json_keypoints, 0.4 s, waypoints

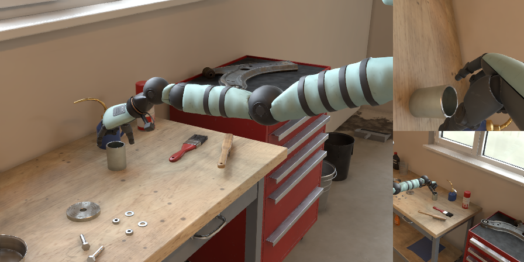R 768 308 91, 47 -20 -86, 51 86 8, 55, tips 15 -2 126, 25 93 127, 5 43 74, -11 40 66, -27 38 59. Base. Camera -501 990 677, 73 -57 -37, -62 -79 -1
{"arm": {"points": [711.6, 332.5, 194.6, 748.7, 276.0, 88.5, 786.9, 340.4, 94.2], "thumb": [15.1, -1.8, 125.6], "index": [24.7, 93.1, 126.8], "middle": [5.0, 43.5, 73.7], "ring": [-11.3, 39.8, 65.7], "little": [-27.0, 37.5, 58.9]}, "base": [0.0, 0.0, 0.000]}

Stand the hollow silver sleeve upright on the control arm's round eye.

{"arm": {"points": [714.7, 329.0, 165.0, 752.7, 272.8, 59.3, 790.4, 336.4, 65.0], "thumb": [15.1, 1.5, 125.3], "index": [24.6, 91.0, 126.6], "middle": [5.0, 44.1, 74.2], "ring": [-11.3, 39.8, 66.5], "little": [-27.1, 37.0, 59.2]}, "base": [0.0, -0.2, 0.000]}
